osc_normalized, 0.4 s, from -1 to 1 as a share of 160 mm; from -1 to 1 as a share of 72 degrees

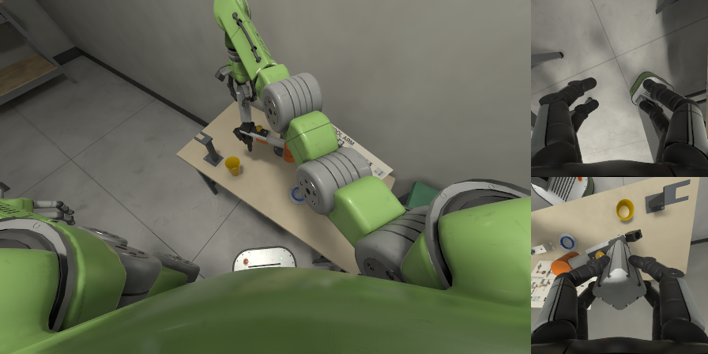R 670 28 1193, 0 0 -100, 77 64 0, 24, tips 19 -20 146, 18 20 146, -18 20 146, -18 -20 146. L 266 616 1119, 0 0 -100, 44 -90 0, 65, tips 18 40 146, 18 -40 146, -18 -40 146, -18 40 146. Base. Camera 98 -2 1655, 45 -4 -89, -9 -100 0

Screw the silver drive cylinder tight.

[0.000, 0.000, 0.000, 0.007, -0.002, -0.655, 0.85, 0.000, 0.000, 0.000, 0.000, 0.000, 0.000, 0.000, 0.000, 0.000, 0.000, 0.000, 0.000, 0.000, 0.000, 0.000, 0.000, 0.000, 0.000, -0.04, 0.000, 0.000, 0.000, 0.000, 0.000, 0.000, 0.000, 0.000, 0.000, 0.000, 0.000, 0.000, 0.000, 0.000, 0.000]
